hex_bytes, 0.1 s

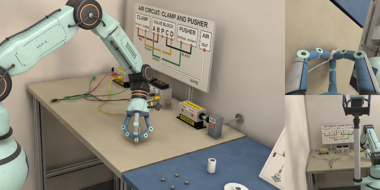R 5 646 1314, -3 81 -58, -89 -28 -35, 11, tips 0 -15 132, 9 6 130, -12 8 132. Base. Camera 671, 2 34 94, 100 -4 0

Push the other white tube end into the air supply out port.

8268167C2800800800FFF800800800800800800800800800800800800
